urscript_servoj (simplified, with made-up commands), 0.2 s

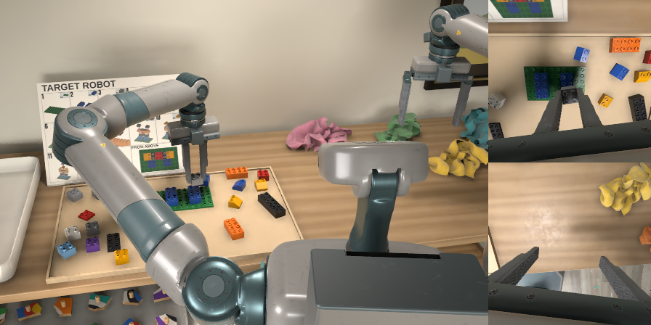R joints 134 29 -121 71 -53 97 -146, 654 -260 259, 0 0 -100, 0 -100 0, 128. L joints 123 48 -118 93 111 -87 61, 621 347 87, -1 -1 -100, 37 -93 0, 30. Torso joints 447. Base. Camera -571 167 859, 85 3 -52, 4 -100 1
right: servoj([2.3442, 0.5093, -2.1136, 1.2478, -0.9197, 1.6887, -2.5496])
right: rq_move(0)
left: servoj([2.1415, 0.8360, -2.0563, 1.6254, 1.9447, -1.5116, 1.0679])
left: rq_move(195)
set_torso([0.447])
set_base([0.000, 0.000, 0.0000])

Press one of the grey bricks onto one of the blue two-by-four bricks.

right: servoj([2.3452, 0.5093, -2.1132, 1.2464, -0.9188, 1.6907, -2.5503])
left: servoj([2.1003, 0.8350, -2.0545, 1.5857, 1.9150, -1.4937, 0.8885])
left: rq_move(255)
set_base([0.000, 0.000, -0.0001])
